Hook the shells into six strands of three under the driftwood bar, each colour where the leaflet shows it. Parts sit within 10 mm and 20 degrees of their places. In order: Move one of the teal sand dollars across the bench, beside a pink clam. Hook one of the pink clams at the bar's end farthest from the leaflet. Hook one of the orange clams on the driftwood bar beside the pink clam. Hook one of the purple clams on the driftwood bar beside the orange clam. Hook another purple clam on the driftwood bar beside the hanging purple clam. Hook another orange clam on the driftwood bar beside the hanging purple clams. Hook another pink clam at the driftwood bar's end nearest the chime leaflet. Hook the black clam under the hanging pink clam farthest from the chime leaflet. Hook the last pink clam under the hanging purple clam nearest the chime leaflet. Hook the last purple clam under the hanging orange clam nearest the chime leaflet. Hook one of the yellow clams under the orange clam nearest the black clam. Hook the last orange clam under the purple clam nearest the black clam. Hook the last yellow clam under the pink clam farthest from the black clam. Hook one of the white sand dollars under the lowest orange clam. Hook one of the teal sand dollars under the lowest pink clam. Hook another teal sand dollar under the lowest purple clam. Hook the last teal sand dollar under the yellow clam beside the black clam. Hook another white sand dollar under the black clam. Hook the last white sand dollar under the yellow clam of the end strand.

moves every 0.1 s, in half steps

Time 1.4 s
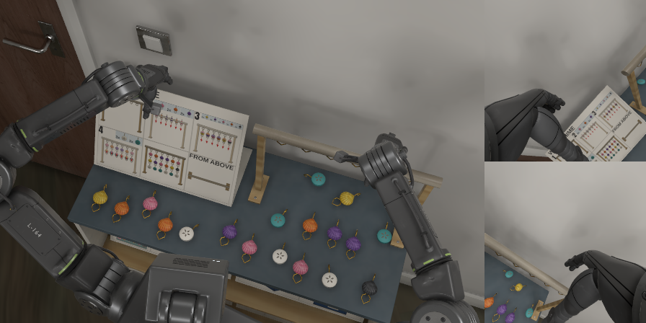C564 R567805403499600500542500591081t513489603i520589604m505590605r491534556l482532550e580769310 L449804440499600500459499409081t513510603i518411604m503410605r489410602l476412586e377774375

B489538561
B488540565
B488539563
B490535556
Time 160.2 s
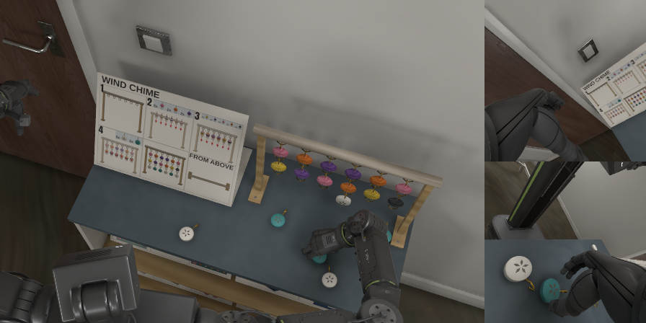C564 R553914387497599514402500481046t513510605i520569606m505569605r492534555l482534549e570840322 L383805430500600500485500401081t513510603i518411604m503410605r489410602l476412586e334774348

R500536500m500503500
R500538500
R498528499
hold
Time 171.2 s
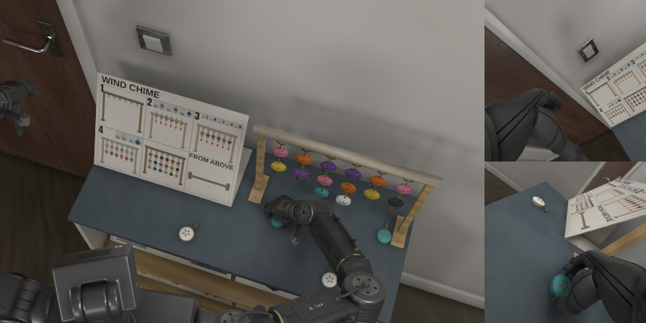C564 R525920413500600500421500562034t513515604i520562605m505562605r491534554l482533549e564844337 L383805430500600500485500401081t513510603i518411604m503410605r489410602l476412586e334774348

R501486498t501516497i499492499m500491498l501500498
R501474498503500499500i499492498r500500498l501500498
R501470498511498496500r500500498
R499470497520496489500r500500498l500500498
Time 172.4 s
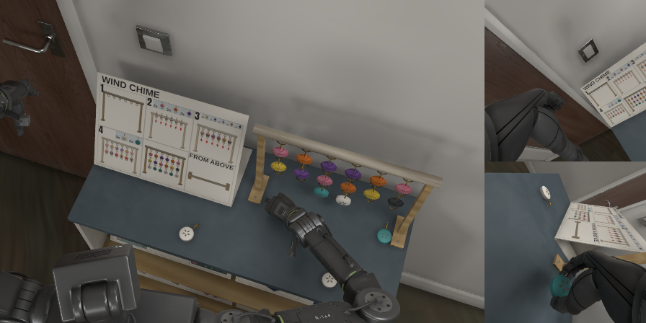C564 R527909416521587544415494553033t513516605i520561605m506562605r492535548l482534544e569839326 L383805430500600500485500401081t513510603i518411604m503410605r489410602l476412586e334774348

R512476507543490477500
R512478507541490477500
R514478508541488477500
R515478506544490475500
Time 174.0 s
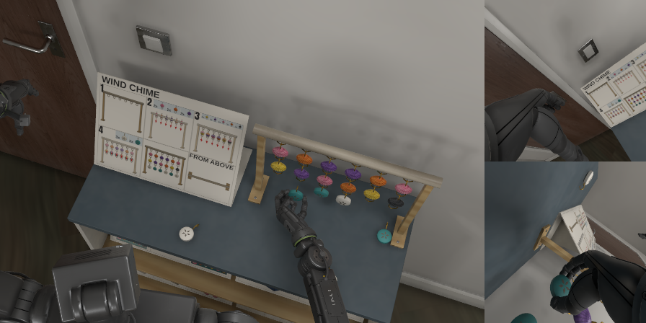C564 R536896420531515594405500531033t513516605i520561605m506562605r492535548l482534543e554869301 L383805430500600500485500401081t513510603i518411604m503410605r489410602l476412586e334774349

hold
R504500511503502499500
R509500524505502498500
R511500529t500516497r500501499l500501499
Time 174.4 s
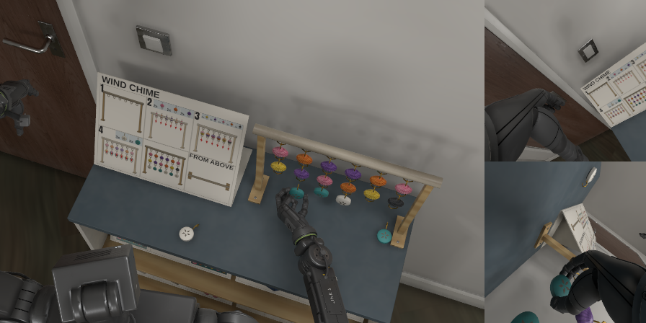C564 R537896423531513594405500532033t513516605i520561605m506562605r492535548l482534543e553870302 L383805430500600500485500401081t513510603i518411604m503410605r489410602l476412586e334774349

R509500528
R506502520
R505506513
R501508507
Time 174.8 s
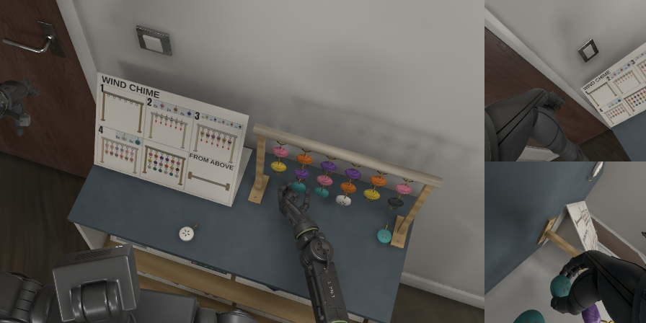C564 R538897426532512594405500532033t512516605i520561605m506562605r492535547l482535543e553871306 L383805430500600500485500401081t513510603i518411604m503410605r489410602l476412586e334774349

R501512503
R501512503
R502512501
hold
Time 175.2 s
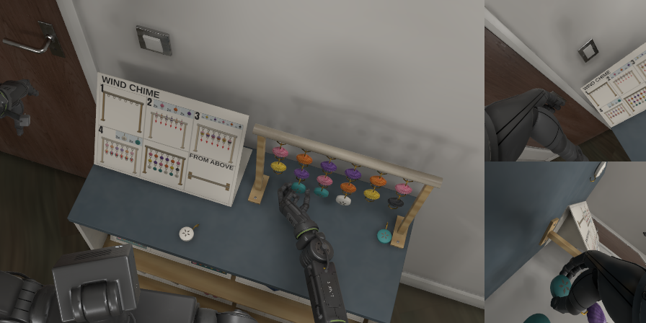C564 R538899427532512594405500532033t512516605i520561605m506562605r492535547l482535543e551872307 L383805430500600500485500401081t513510603i518411604m503410605r489410602l476412586e334774348

hold
hold
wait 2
Re509492504
Re516484507
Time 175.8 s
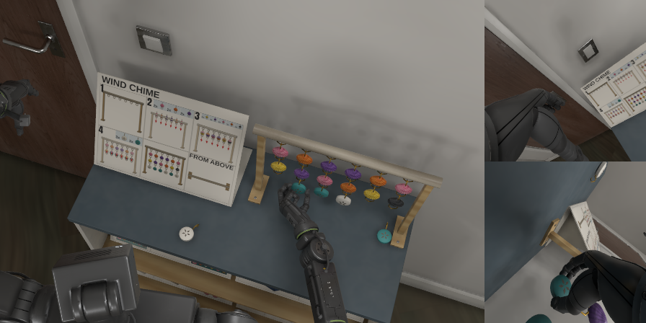C564 R538900427532512594405500532033t512516605i520561605m506562605r492535547l482535543e551872307 L383805430500600500485500401081t513510603i518411604m503410605r489410602l476412586e334774348

Re520478509
Re521476512
Re521476512
Rt501515497m499492498r500501500e521476512
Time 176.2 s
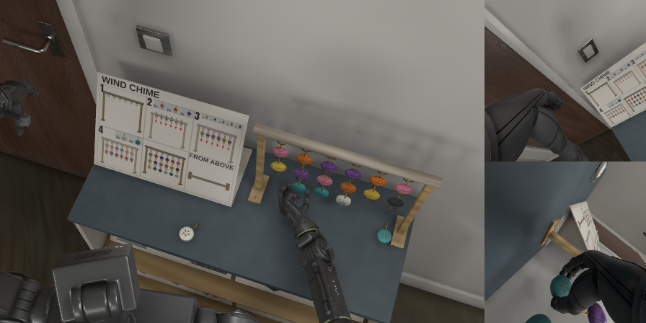C564 R538900427532512594405500532033t512516605i520561605m506562605r492535547l482535543e555869309 L383805430500600500485500401081t513510603i518411604m503410605r489410602l476412586e334774348

R501500498t500507499i500497499m500496499
Rt500499500i500501500m501500500r500499500e509488509
Rm500501500r500499500
R499500497t500499500i500502500m500502500
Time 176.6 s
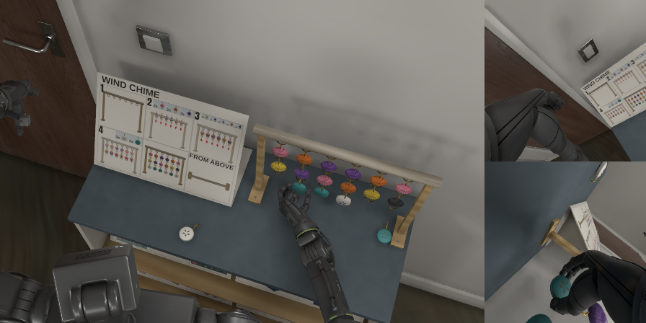C564 R538900427532512594405500532036t512514605i520562605m506563605r492535547l482535543e557866310 L383805430500600500485500401081t513510603i518411604m503410605r489410602l476412586e334774348

Rt500499500i500502500m500502500
Rt500497500i500503500m500503500
R497498488t500496500i500504500m500504500
R491496472t500498500m500503500r500500501l500499502
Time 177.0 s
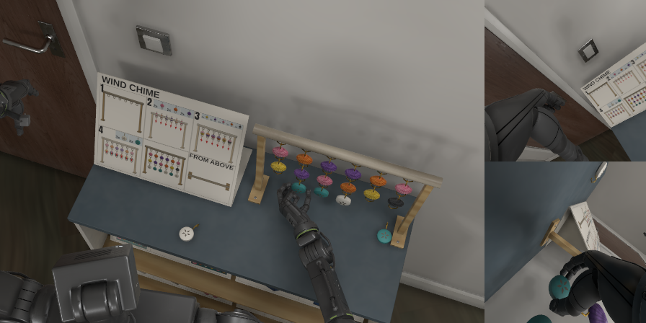C564 R538900427532512594405500532042t512511605i520565605m506566606r492535547l482535543e557866309 L383805430500600500485500401081t513510603i518411604m503410605r489410602l476412586e334774348

R487494455496504505500m500501500r500499505
R487496444491512511500l501498505
R501502437484518517500l500500503
R520512430477524523500t501501500l500500502
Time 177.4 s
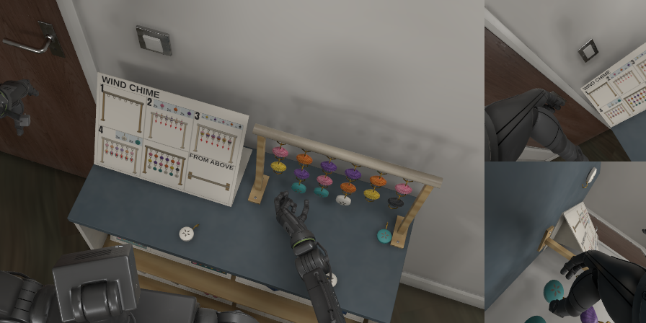C564 R536900418535518592407497536044t512511605i520567605m506567606r492534552l482533547e555867300 L383805430500600500485500401081t513510603i518411604m503410605r489410602l476412586e334774348

R542520433473528525500r500500502l500500501
R563526442472530529500l500500501
R577526455472530529500l500500501
R587524466469530530500r500500502l501499503
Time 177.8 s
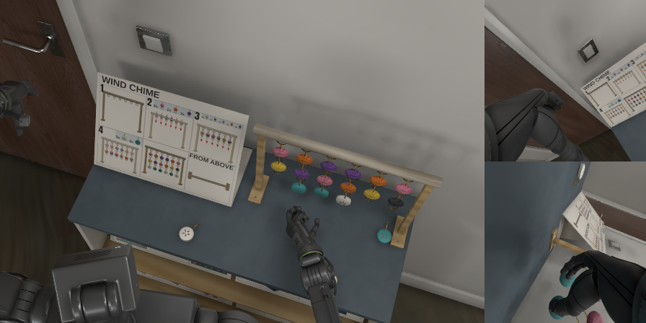C564 R546904408545538581415490551043t513511605i520567605m506567606r492534553l482534548e554866291 L383805430500600500485500401081t513510603i518411604m503410605r489410602l476412586e334774349

R592522475469530530500
R595518478470530528500l500500501
R597514484470530528500e533458515
R598510486470530528500e538450523
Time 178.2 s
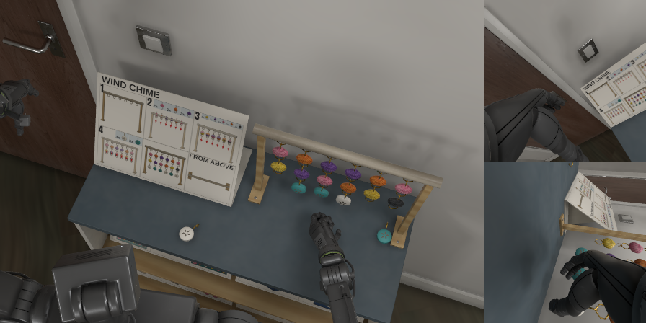C564 R561909404548559564427487567043t513511605i520567605m506567606r492534555l482533550e560858292 L383805430500600500485500401081t513510603i518411604m503410605r489410602l476412586e334774349

R598508491469530530500e544438535
R597506493470530528500l501500501e547424547
R598504495470530528500e547414558
R605502494470532528500e538424558
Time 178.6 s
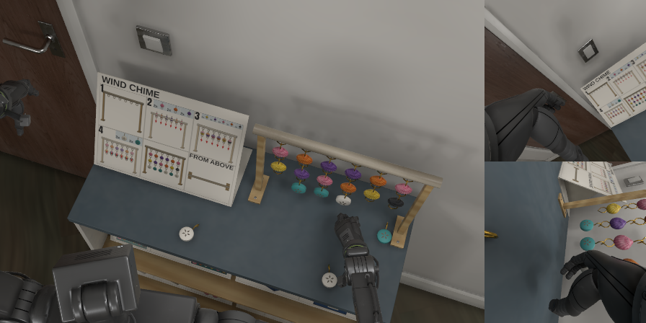C564 R577911403546577545441489580043t513511605i520567605m506567606r492534555l482533550e567847299 L383804430499600500485500401081t513510603i518411604m503410605r489410602l476412586e334774349

R607500495470532528500e521460551
R603502495470532528500
R582510497473528527500
R555520498475524526500
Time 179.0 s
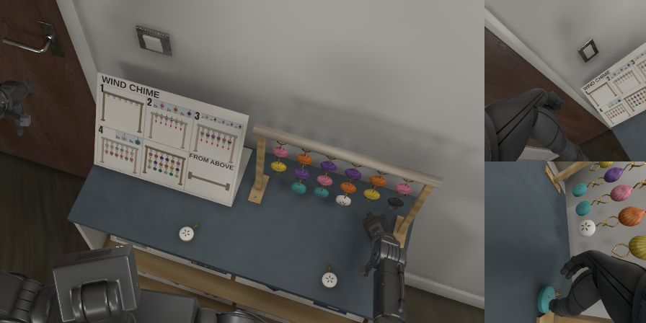C564 R594912402539589523457496590043t513511605i520567605m506567606r492534555l483533550e569844307 L383805430499600500485500401081t513510603i518411604m503410605r489410602l476412586e334774348

R530520500481518518500
R513514501489512510500
hold
hold
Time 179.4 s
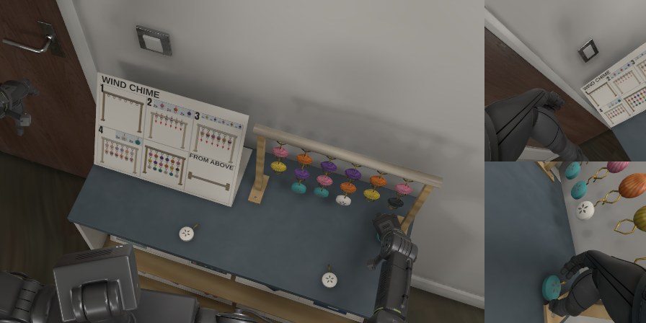C564 R598915402532594512465500594043t513511605i520567605m506567606r492534555l483533550e568848311 L383805430499600500485500401081t513510603i518411604m503410605r489410602l476412586e334774348

hold
hold
R497504497t500497500i500503500m500503500
R497510497
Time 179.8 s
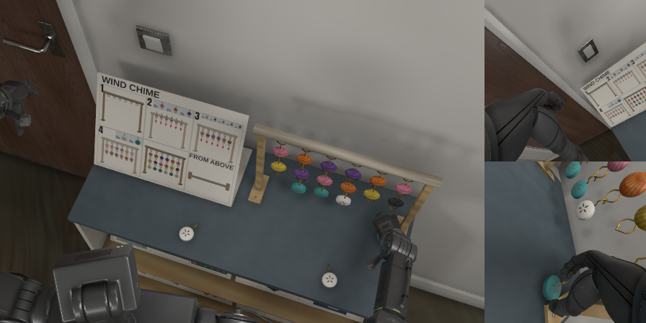C564 R598916402532594512465500594046t513510605i520569605m506569606r492534555l483533550e568848311 L383805430499600500485500401081t513510603i518411604m503410605r489410602l476412586e334774348

R497518497500498500500
R499522497
R499516497
hold
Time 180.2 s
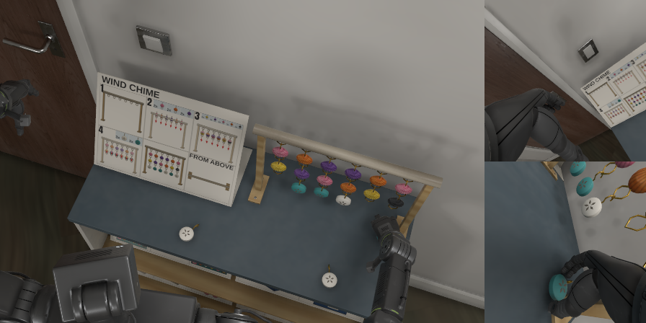C564 R598919402532594512465500594049t513509605i520570605m506570606r492534555l483533550e567850312 L383805430499600500485500401081t513510603i518411604m503410605r489410602l476412586e334774348

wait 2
R498498499
hold
R498500499t500505500i500494500m500494500
R500504500t500511500i500489500m500489500
R500506500t500512500i500488500m500488500
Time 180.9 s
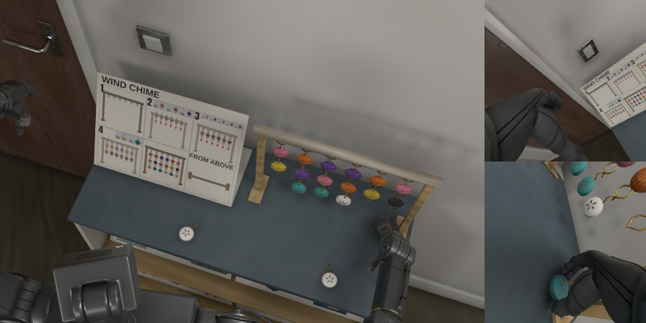C564 R597920402532594512465500594040t513513605i520565605m506565606r492534555l483533550e566851312 L383805430499600500485500401081t513510603i518411604m503410605r489410602l476412586e334774348

Rt500510500i499494500m500494500
Rt500503499i499498499m500499499
Rt501509498i499496499m499497498r500500499l500500498
Rt501515496i499493498m499493497r500500497
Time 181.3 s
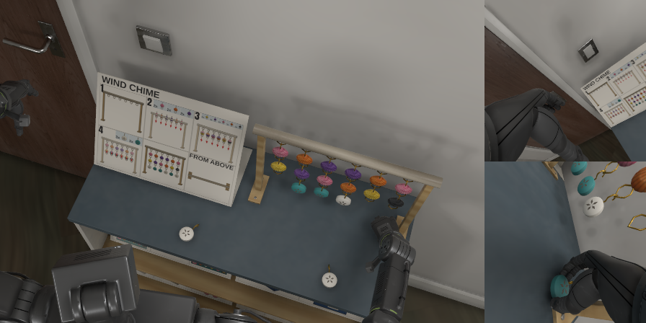C564 R597920402532594512465500594035t512515605i520562605m505562605r492534555l482533550e566851313 L383805430500600500485500401081t513510603i518411604m503410605r489410602l476412586e334774349

Rt502516497l500500498
R501494498i499491499m500492498l500500498
R501482498t501515497r500500498
R495472496505502498500r500500498l500500498
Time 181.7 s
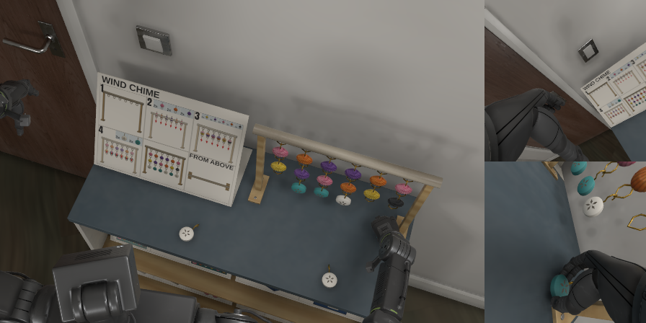C564 R597919402532594512465500594033t513516604i520562606m505561605r492534552l482533547e566851312 L383805430499600500485500401081t513510603i518411604m503410605r489410602l476412586e334774349

R485466494516502494500r500500498
R472466490529502489500t500513497i499493498m500493498r500500498l500501498
R458468486539502486500t500511498i500494499m500495499r499500498
R442468488545498487500t500512498i500493499m500494499r499500498l500501498
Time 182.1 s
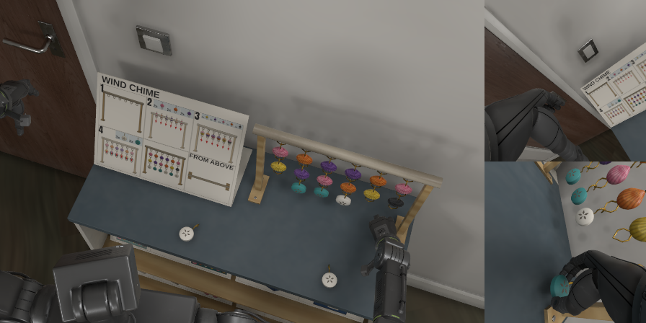C564 R595914401538590523466490594033t512516604i520561605m505561605r492534550l482534545e569844306 L383805430499600500485500401081t513510603i518411604m503410605r489410602l476412586e334774348

R434462491550496487500t501514497m500493498r500501498
R439456490550496487500t501516496i499492498m500492497l500501498
R451448487550500485500t501516497r500501499
R464444487549504482500r500501499
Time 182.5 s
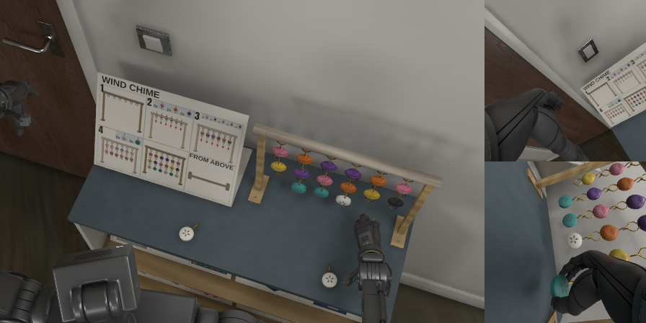C564 R584907401542577547463467587033t512516604i520561605m505561605r492535548l482535543e563852293 L383805430500600500485500401081t513510603i518411604m503410605r489410602l476412586e334774349

R469444491549504482500m500493498
R473446497549504482500
R476448505549502482500
R482456512549502482500
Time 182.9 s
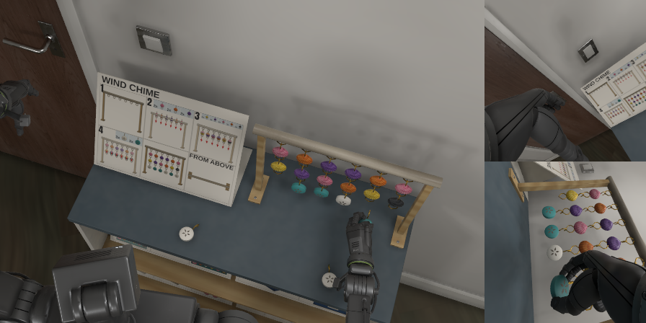C564 R580898401550557565460448576033t512516604i520561605m505561605r492535547l482535543e553864285 L383805430500600500485500401081t513510603i518411604m503410605r489410602l476412586e334774349

R489468515544502484500
R495482515533502489500
hold
hold
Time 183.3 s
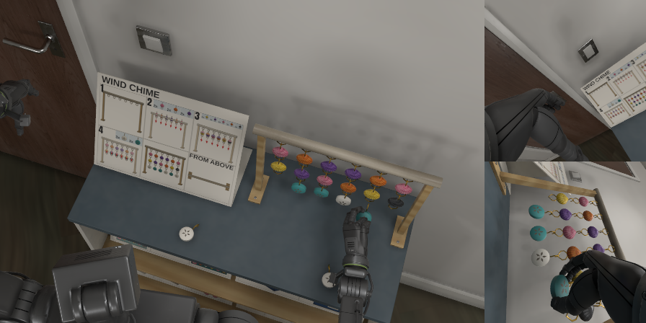C564 R579893404553539575457437564033t512516604i520561605m505561605r492535547l482535543e549869286 L383805430499600500485500401081t513510603i518411604m503410605r489410602l476412586e334774349

hold
hold
hold
R504500511500494500500
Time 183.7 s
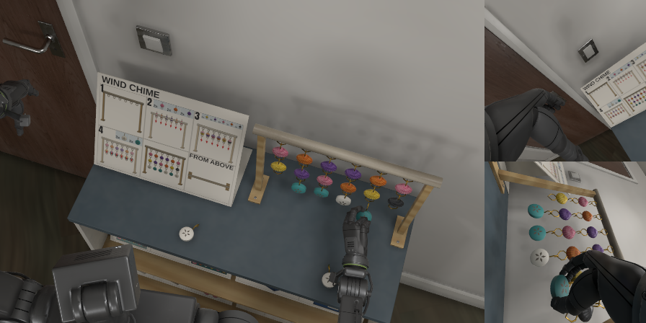C564 R579893404554538575456436564033t512516604i520561605m505561605r492535547l482535543e549869287 L383805430500600500485500401081t513510603i518411604m503410605r489410602l476412586e334774349

R508502521499492502500
R511502525499492502500
R509502524
R506506516
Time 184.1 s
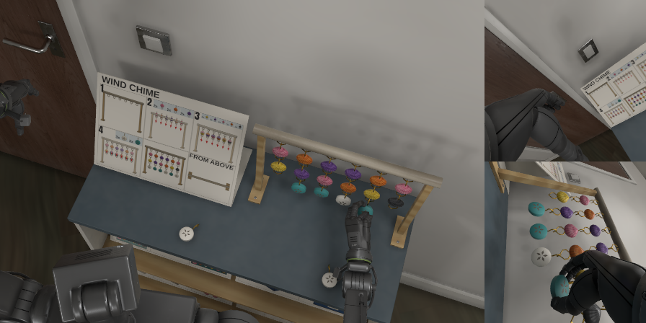C564 R580894408550539577454436562033t512516604i520561605m505561605r492535547l482535543e553867291 L383805430499600500485500401081t513510603i518411604m503410605r489410602l476412586e334774349

R503508508
R499512502
R499514497t502516497r499501500
R500514496
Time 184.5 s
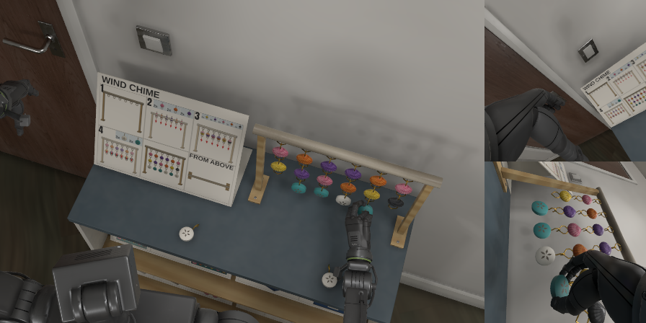C564 R580896409550539577454436562033t512516604i520561605m505561605r492536547l482535543e553867293 L383805430500600500485500401081t513510603i518411604m503410605r489410602l476412586e334774349

R499512493
hold
hold
Rt501514498i499493499m500494499
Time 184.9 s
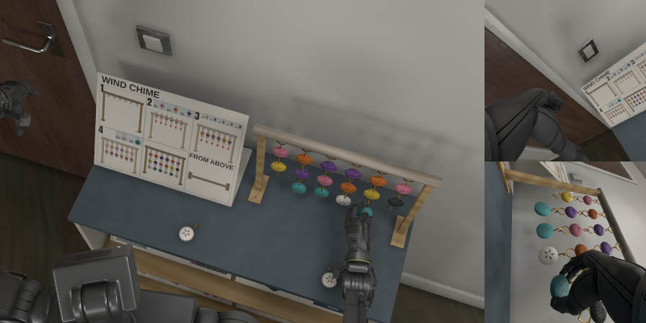C564 R580897408550539577454436562033t513516604i520561605m505561605r491536547l482535543e553867293 L383805430499600500485500401081t513510603i518411604m503410605r489410602l476412586e334774349

Rt501511498i499494499m500495499
hold
hold
R499500497t501506499i499497499m500497499
Rt500501500i501500500m500499500
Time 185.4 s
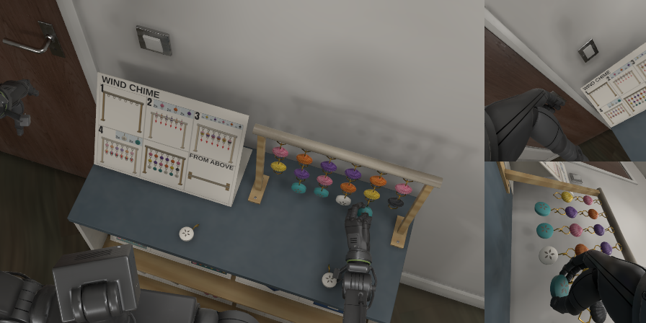C564 R580897408550539577454436562034t513515605i520561605m505561606r491536547l482535543e553867293 L383805430499600500485500401081t513510603i518411604m503410605r489410602l476412586e334774349

Rt500499500i500501500m500501500
R501500498t500499500i500502500m500502500
Rt500498500i500502500m500503500
R500498496t500497500i500503500m500503500
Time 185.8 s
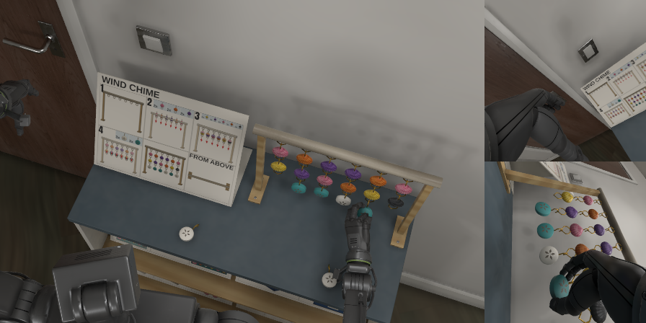C564 R580898408550539577454436562038t513513605i520564605m505563606r491536547l482535543e553867293 L383805430499600500485500401081t513510603i518411604m503410605r489410602l476412586e334774349

R492494483i500504500m500504500r500499501l500499501
R485490469r500500503l500500502
R488492464r500499504l500499503
R496496465500498500500r501497504l501498503
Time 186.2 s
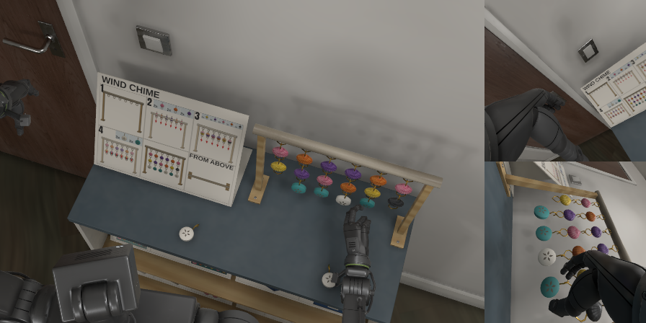C564 R579897405550539577454436562044t513511605i520567605m506567606r491536550l481535545e552867289 L383805430499600500485500401081t513510603i518411604m503410605r489410602l476412586e334774349

R505502465498488499500t500501500r500498504l501498504
R507508464494478499500r500499503l500500503
R506512461490466498500r500500502
R504516462488458497500r500500502l500500501
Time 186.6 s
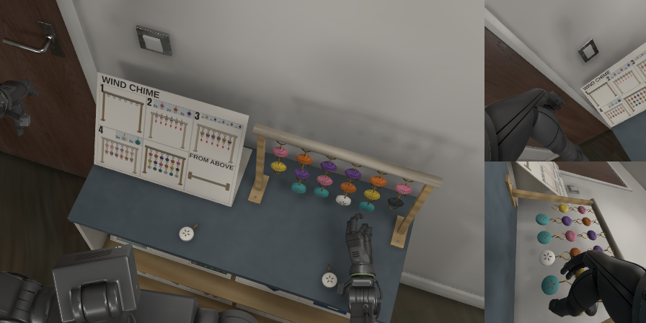C564 R580898399542541581448438559043t513512605i520567605m506567606r492533554l482534549e558858287 L383805430500600500485500401081t513510603i518411604m503410605r489410602l476412586e334774349

R496518463484454497500
R493520466482452496500l501499501
R488520468479452497500
R484520471479452497500
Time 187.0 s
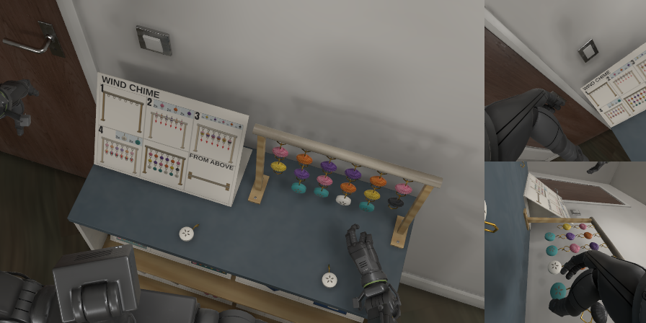C564 R578901394524547585434443550043t513512605i520567605m505567606r492533555l482533549e567845293 L383805430499600500485500401081t513510603i518411604m503410605r489410602l476412586e334774349

R483520473477452497500
R482518472476452496500
R480518471473454497500
R477516472471456496500
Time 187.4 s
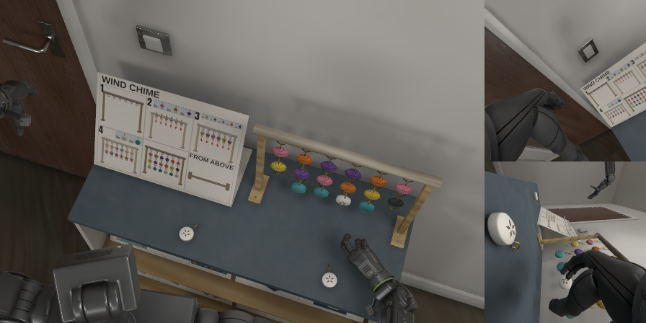C564 R574905389500558581420451535043t513512605i520567605m505567606r492533555l482533550e570840299 L383805430499600500485500401081t513510603i518411604m503410605r489410602l476412586e334774349

R476514474469458495500
R476512476468460493500
R476510476466460492500
R474510475465462491500
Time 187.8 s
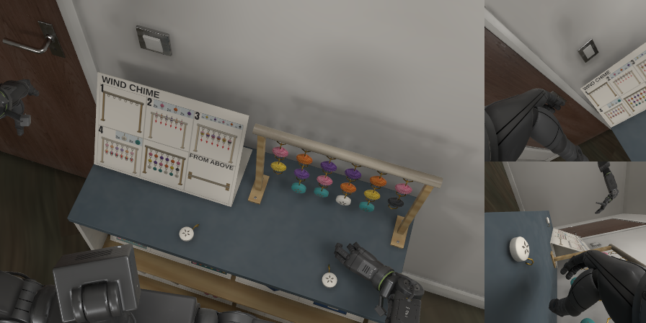C564 R570908385484572568412459523043t513512605i520567605m505567606r492533555l482533550e571838303 L383805430499600500485500401081t513510603i518411604m503410605r489410602l476412586e334774349

R474508475463464490500
R472508474461468489500
R472506474459470489500
R472506474457472488500
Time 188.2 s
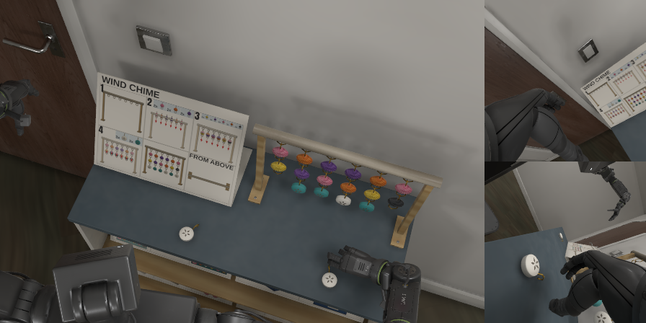C564 R565910380478585547406468513043t513512605i520567605m505567606r492533555l482533550e571836306 L383805430499600500485500401081t513510603i518411604m503410605r489410602l476412586e334774349

R471504476456474485500
R471504476457478483500
R470504474456482481500
R471504472456484481500
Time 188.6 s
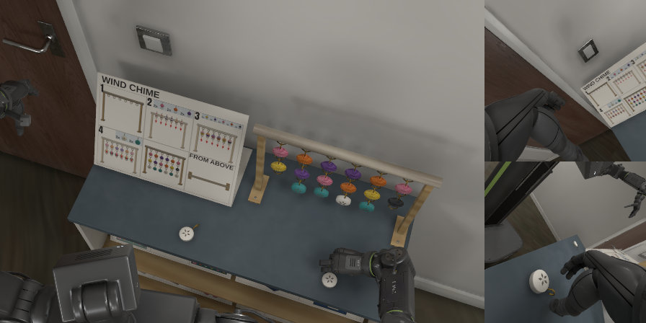C564 R561912376482596522402480507043t513512605i520567605m505567606r492533555l482533550e571836308 L383805430499600500485500401081t513510603i518411604m503410605r489410602l476412586e334774349

R475502473455486478500
R480502476455490478500
R493502486460492478500
R502502496465496480500
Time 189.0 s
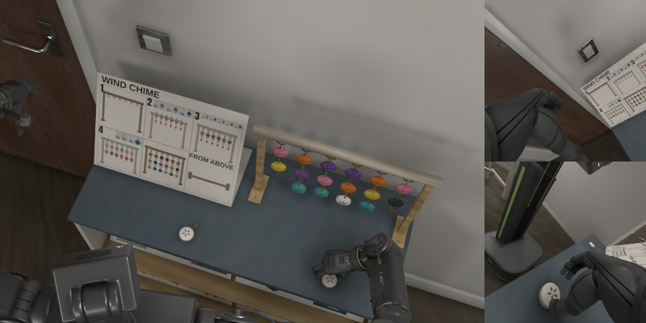C564 R558913371493600496400493503043t513512605i520567605m505567606r492533555l482533550e571837311 L383805430499600500485500401081t513510603i518411604m503410605r489410602l476412586e334774349

R505500502478498486500
hold
hold
hold
